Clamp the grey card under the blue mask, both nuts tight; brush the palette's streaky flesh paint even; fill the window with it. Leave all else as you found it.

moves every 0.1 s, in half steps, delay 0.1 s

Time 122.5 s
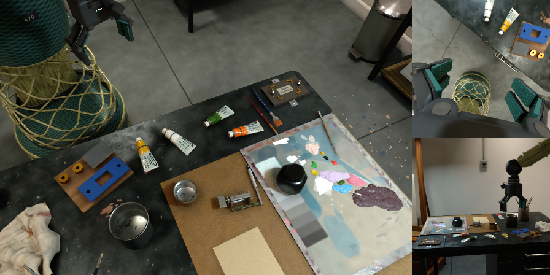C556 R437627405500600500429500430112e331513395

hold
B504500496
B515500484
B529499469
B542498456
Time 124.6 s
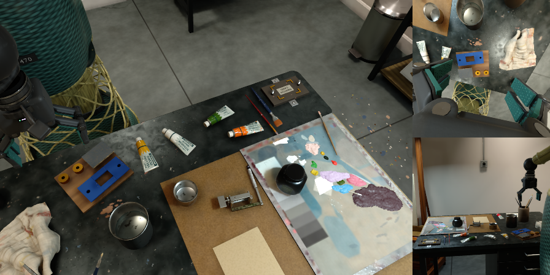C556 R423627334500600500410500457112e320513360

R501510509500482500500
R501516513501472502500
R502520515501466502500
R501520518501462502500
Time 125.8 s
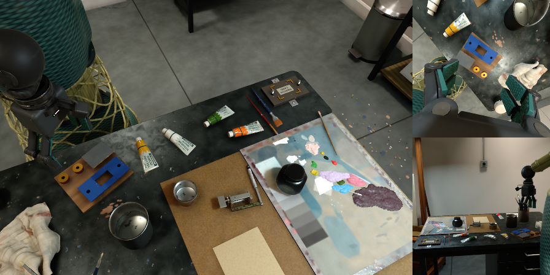C556 R424639344497600501466499406086e320524346

R501522518501462502490e504520476
R500520516500462500500e505520478
R502520515500462500491e507520480
R501520518501462502500e508520481
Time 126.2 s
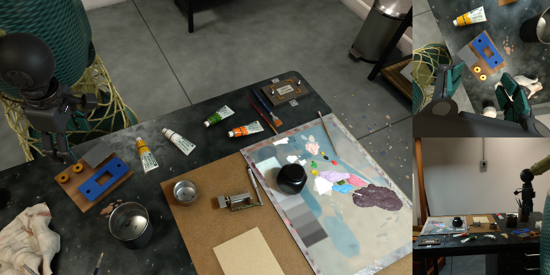C556 R424644348496600500495499400066e322528341

R501522518499464503495e510520482
R501520518499462503500
R501520518501462502497
R501522518500462500500
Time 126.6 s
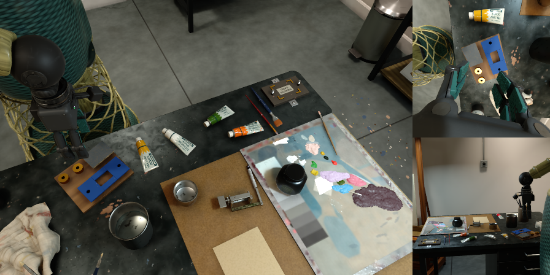C556 R424649352494600498524500403058e324532337

R501520518500462500500
R501520518501462502500
R502522515498462501500e510520482
R501522518498462501500e510520482
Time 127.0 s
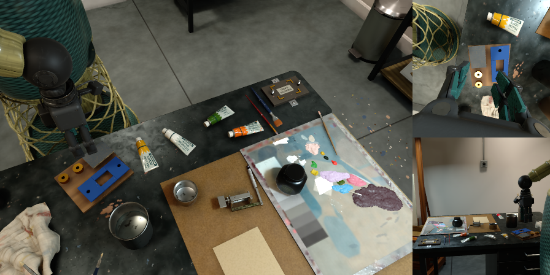C556 R425653355494600496551500414057e326536334

R501520518498462501500e512518486
R500520516498464501500
R501524513501468502500
R502532511501480502500
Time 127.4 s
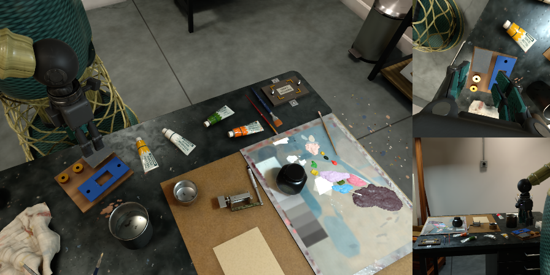C556 R425658359494600494572500431057e329540331

R500536504500492500500
R501524502
R500508500
hold
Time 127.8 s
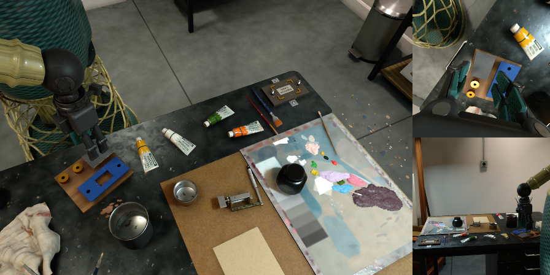C556 R425663359495600494575500434057e332541330

hold
R500520500e508512493
R498540501e517520490
R499542503e518518491
R501530502
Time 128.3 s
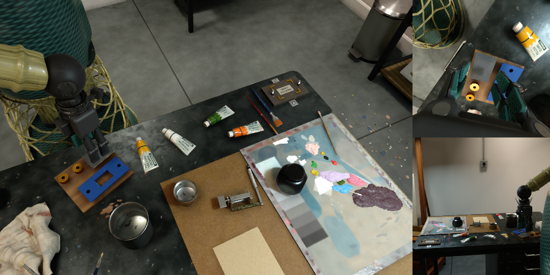C556 R425669359495600494575500434057e335544329

R501526502
R500524500
R500514500
hold
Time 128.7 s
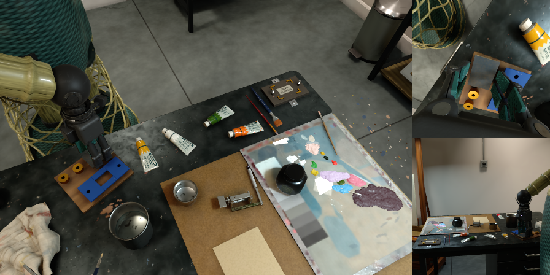C556 R425674360494600494575500434057e337546328

hold
R500500500
hold
R500500500500500500493
hold
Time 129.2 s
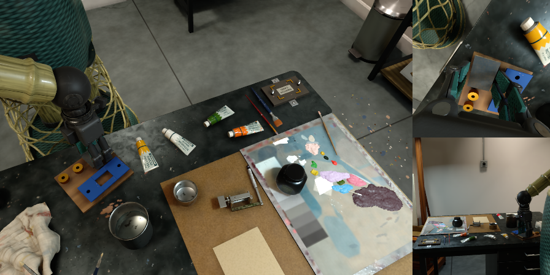C556 R425675360495600494575500434057e337546328

hold
hold
R500500500500500500497
hold
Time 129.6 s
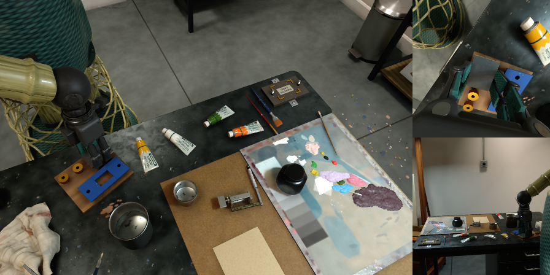C556 R425675360495600494575500434050e337546328

R500500500500500500496
hold
hold
Re496512489
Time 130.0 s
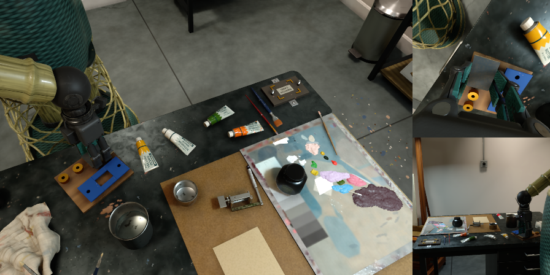C556 R425675360495600494575500434049e337546328

Re487534471
Re481548460
R500500500e481554460
Re482556462
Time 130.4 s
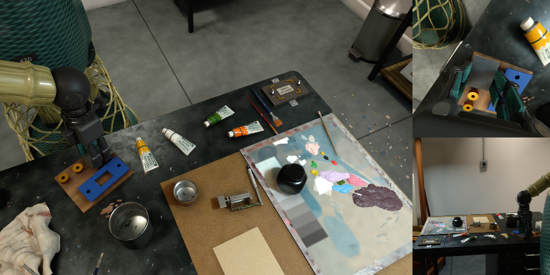C556 R425674360495600494575500434049e334555321

Re483556464
Re484558465
Re484560465
Re486560469
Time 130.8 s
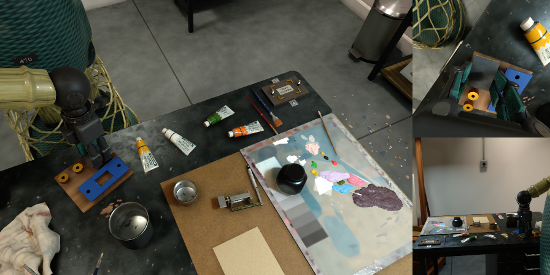C556 R425674360495600494575500434049e330568313

Re487560471
Re488562472
Re490562476
R500500500e491562477
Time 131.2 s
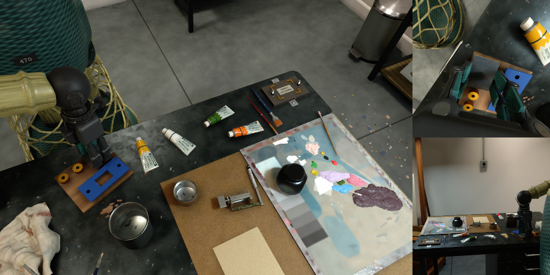C556 R425674360495600494575500434049e328578309

R500480500e490532487
R504458502e494492501
R527446514500502500500e522474513
R559448528500504500500e556472520
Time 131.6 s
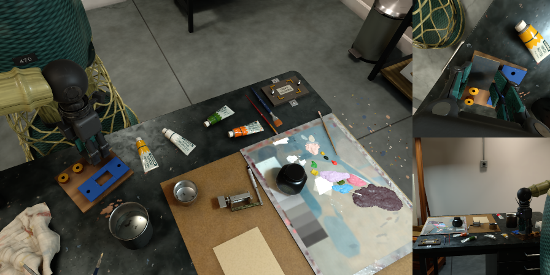C556 R427667361495600494574500433049e328583307

R583460537500506500500e584476527
R591476543500508500500e598484532
R597482545500510500500e601490535
R598486544499510498500e597494537
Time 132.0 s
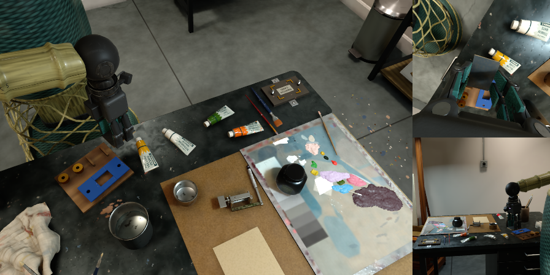C556 R447660369494600494570501429049e348579314

R597488545499508498500e597498542
R597490545499508498500e591500543
R599492545501508497500e592504548
R599496545501508497500e588506550
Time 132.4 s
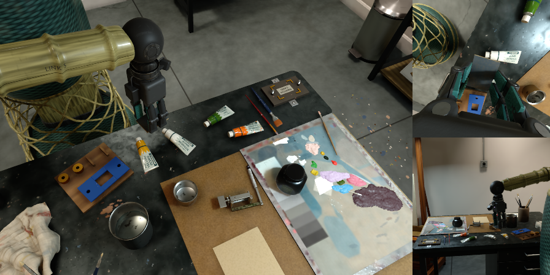C556 R468658379493600495565500424049e369579323

R598498544499508498500e589510554
R598500544499508498500e586512558
R598502544499510498500e584514562
R598502544499510498500e584528562
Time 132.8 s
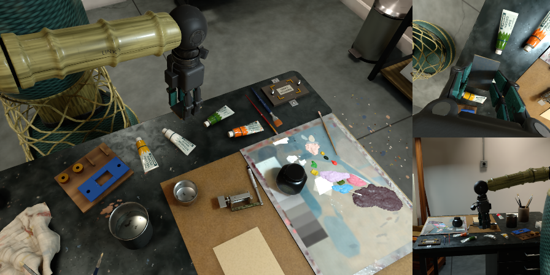C556 R490658389493600495560500420049e389582337

R598500544501508497500e582536563
R598500544501508497500e576532569
R584500538499508498500e565536561
R545502520e535528531
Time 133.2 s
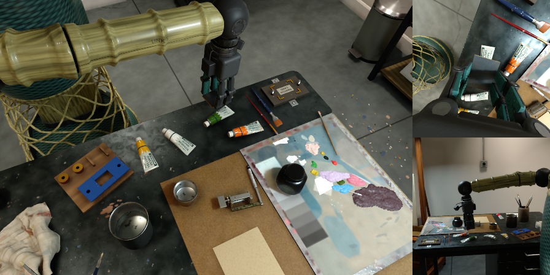C556 R510658398492600496555501417049e405590351

Re508508505
hold
hold
hold
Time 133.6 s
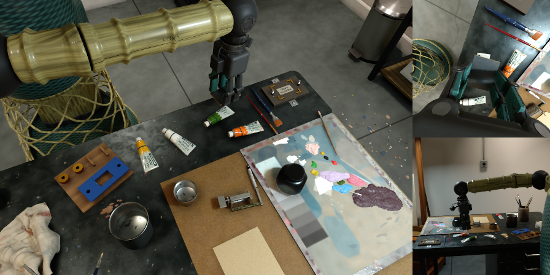C556 R512658399493600495555500416049e406591352

hold
R498500497 B500500501
B500500502
R500500496 B500500504
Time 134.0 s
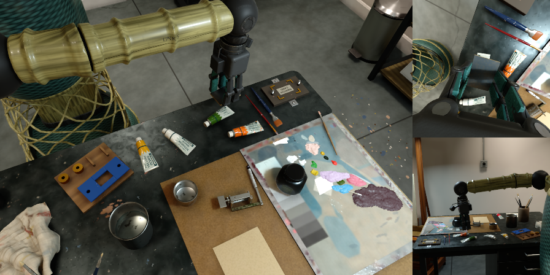C556 R511658399493600495555500416049e406591351

R499498494 B499500505
R498498492500502500500 B499500506
R496500489 B499500507
R495500484500502500500 B499500509
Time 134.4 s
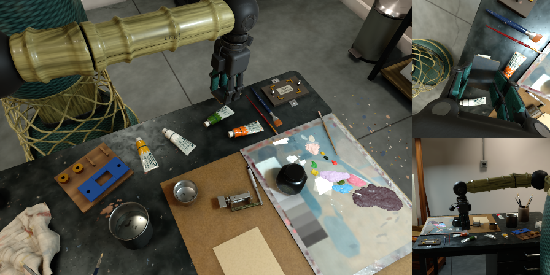C556 R512658400493600495556500417049e407590352

R494500483500504500500 B499500510
R492498479500504500500 B499500511
R492500475500504500500 B498500512
R490500471500504500500 B498500513
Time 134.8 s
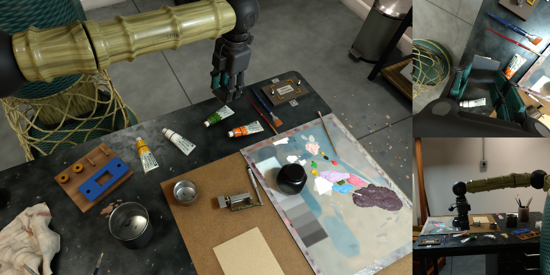C556 R513658401493600495556500417049e409590351

R490500471500504500500e485506479 B498500514
R489500467500506500500 B498500515
R489500462500506500500 B498500517
R489498462500506500500 B498500517
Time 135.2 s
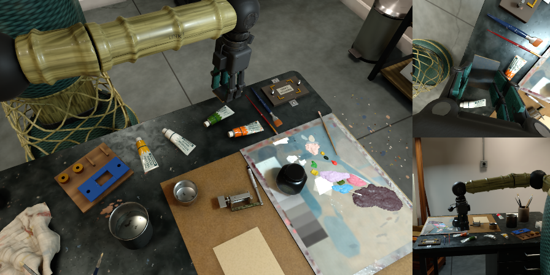C556 R513658402494600495557500418049e410590350

R487500459500506500500 B497500518
R485500455500506500500e478502471 B497500519
R483498456500508500500e477504469 B498500520
R486500453500508500500e475498471 B498500521
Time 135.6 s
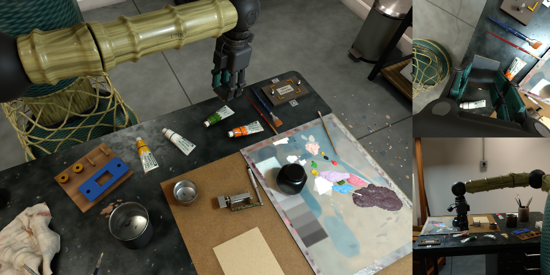C556 R514658403494600496557500418049e412590348

R484500449498508501500e475498471 B497500521
R482498448498508501500 B497500522
R482498448500508500500 B497500522
R483500445501508502500 B497500523
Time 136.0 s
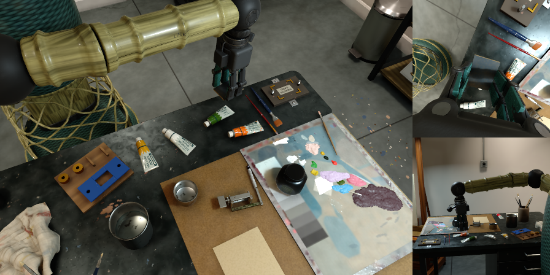C556 R514658404494600495558500418049e414589347

R480500444501510502500e471504464 B497500523
R481498441500510500500e470504462 B496500524
R480500440500508500500e468498463 B496500524
R479498442500508500500e468496463 B497500525
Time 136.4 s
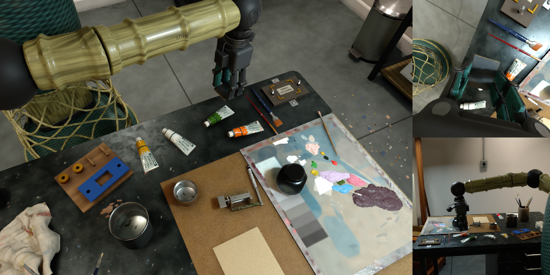C556 R514658404494600496558500418049e415589345

R481498441498510501500e469498465 B497500524
R481500437498510501500e468500463 B497500525
R479500438500510500500e465498461 B497500525
R479500438500510500500e465496461 B496500525
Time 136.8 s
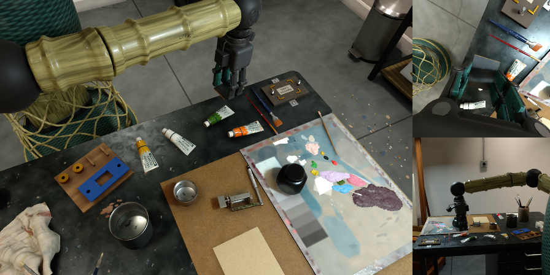C556 R514658405493600495558500419049e417589343

R479500438500510500500e465498461 B496500524
R479498438500510500500e464500459 B497500524
R481500437500510500500e467502461 B497500525
R479500438498510501500e466498462 B497500524
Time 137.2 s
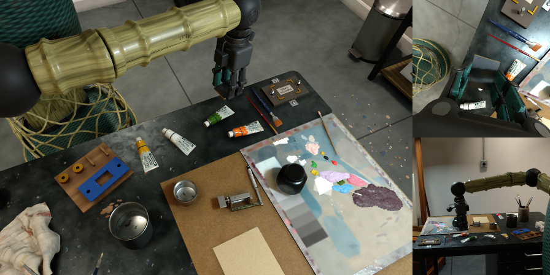C556 R514658404494600496558500418049e419589340

R478500441498510501500e467496464 B497500524
R480498440500510500500e466498462 B497500523
R480500440501510502500e466500462 B497500523
R479500442501510502500e467500464 B497500522
